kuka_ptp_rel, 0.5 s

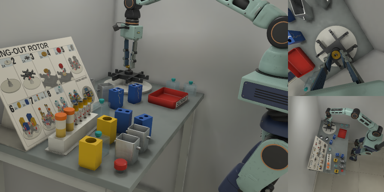R joints 4 63 9 50 -9 68 -77, 701 1 124, -1 0 -100, 99 -16 -1, 33. Torso joints 398. Base. Camera -206 1130 468, 55 -77 -33, -79 -60 9

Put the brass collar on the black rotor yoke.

PTP_REL {A1 0.00, A2 1.29, A3 -0.08, A4 0.02, A5 -0.12, A6 -1.30, A7 0.01}
GRIP(28.1)
